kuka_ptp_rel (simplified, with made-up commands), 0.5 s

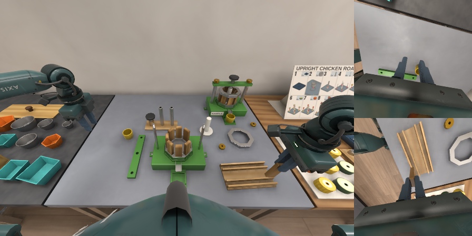R joints 105 87 -106 137 -91 88 -36, 297 -322 156, 1 0 -100, 100 -8 1, 11. L joints 106 61 -113 95 -83 80 -59, 476 355 151, 0 0 -100, 100 -1 0, 31. Torso joints 443. Base. Head 0 43. Camera 112 0 526, 73 0 -68, 0 -100 0

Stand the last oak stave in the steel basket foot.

R: PTP_REL {A1 11.17, A2 -25.35, A3 4.06, A4 0.72, A5 16.89, A6 -0.54, A7 54.58}
R: GRIP(0.0)
L: PTP_REL {A1 0.06, A2 0.00, A3 0.02, A4 0.00, A5 0.03, A6 0.07, A7 -0.01}
